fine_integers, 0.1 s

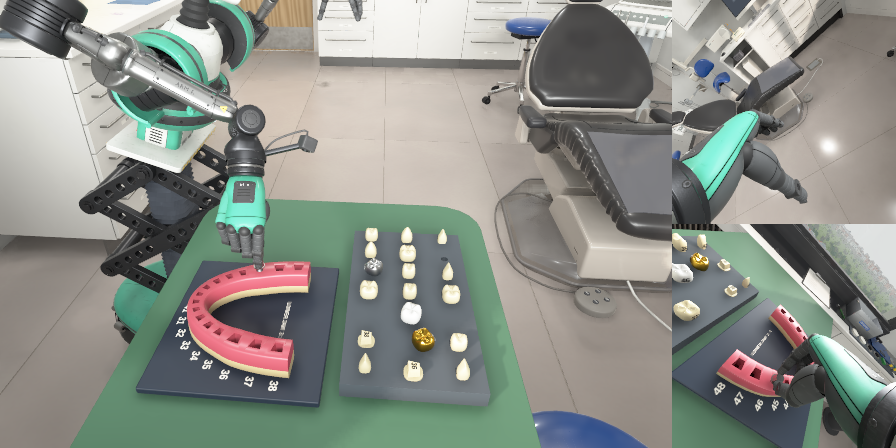R 377 -542 81, 0 -1 -100, 12 -99 0, 3, tips 14 32 124, 16 56 126, 6 45 63, -10 43 56, -22 42 51. L 408 434 279, 0 0 -100, -100 0 0, 96, tips 15 12 123, 21 -106 124, 4 -106 125, -13 -107 122, -28 -104 102. Base. Camera 584 -1186 584, -10 83 -55, 99 11 -1
37682,-54172,8072,31308,1901,-34,345,1436,3235,12379,1628,5640,12557,643,4521,6314,-1000,4330,5567,-2186,4177,5129,40794,43436,27886,-22215,22194,-56,9600,1503,1200,12308,2110,-10566,12424,400,-10619,12530,-1255,-10690,12154,-2815,-10437,10222,0,0,0

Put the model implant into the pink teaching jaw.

37789,-54101,8229,30874,-5577,-49,0,1829,4913,11791,1876,4113,11957,640,4525,6308,-1030,4276,5586,-2148,4174,5131,40822,43495,27833,-22222,22203,-60,9600,1503,1200,12308,2110,-10566,12424,400,-10619,12530,-1255,-10691,12154,-2815,-10437,10222,3,-2,0
